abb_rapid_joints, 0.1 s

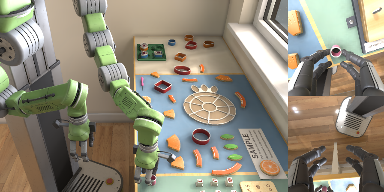R joints -6 -64 57 121 118 151 14, 240 -183 68, 0 0 -100, -33 95 0, 53, tips 18 -34 146, 18 35 146, -18 35 146, -18 -35 147. L joints -43 27 27 47 135 127 -90, 478 -169 28, 0 0 -100, 4 -100 0, 25, tips 18 20 147, 18 -21 147, -18 -19 147, -18 20 146. Torso joints 687. Base. Camera 684 -743 825, -29 75 -60, 93 37 2
T_ROB_R: MoveAbsJ [-5.6,-63.9,57.3,120.7,117.5,150.8,14.1], vmax, fine, tool0;
T_ROB_R: g_MoveTo 53.0;
T_ROB_R: Set_thumb [18.3,-34.3,146.1];
T_ROB_R: Set_index [18.4,34.7,146.1];
T_ROB_R: Set_middle [-18.4,34.7,146.3];
T_ROB_R: Set_ring [-18.4,-34.6,146.6];
T_ROB_L: MoveAbsJ [-42.6,27.3,26.7,47.5,134.9,126.9,-90.1], vmax, fine, tool0;
T_ROB_L: g_MoveTo 25.0;
T_ROB_L: Set_thumb [18.4,20.2,146.8];
T_ROB_L: Set_index [18.4,-20.8,147.0];
T_ROB_L: Set_middle [-18.4,-19.1,146.5];
T_ROB_L: Set_ring [-18.4,20.3,146.4];
Set_torso [687.5];
Set_base [0.0,0.0,0.0];

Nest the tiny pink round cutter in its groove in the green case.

T_ROB_R: g_MoveTo 53.5;
T_ROB_R: Set_thumb [18.3,-33.9,146.1];
T_ROB_R: Set_index [18.4,34.6,146.2];
T_ROB_R: Set_middle [-18.4,34.1,146.4];
T_ROB_R: Set_ring [-18.4,-34.2,146.7];
T_ROB_L: MoveAbsJ [-42.6,26.9,29.0,47.4,133.0,130.0,-92.1], vmax, fine, tool0;
T_ROB_L: g_MoveTo 21.1;
T_ROB_L: Set_thumb [18.4,19.4,145.7];
T_ROB_L: Set_index [18.4,-17.7,146.5];
T_ROB_L: Set_middle [-18.4,-17.7,145.5];
T_ROB_L: Set_ring [-18.4,20.1,145.4];
Set_base [0.0,0.1,0.0];
